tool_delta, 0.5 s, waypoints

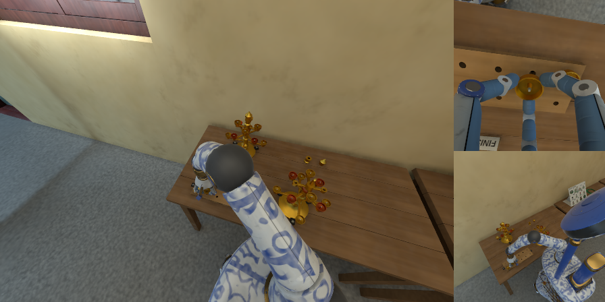R -102 766 366, 0 100 0, -77 0 64, 32, tips 0 -23 146, 21 12 146, -21 11 146. Base. Camera 828, 0 78 63, 100 0 0

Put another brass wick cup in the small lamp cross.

R407361382500500520485t500509496i488494494m512493494 B500500500
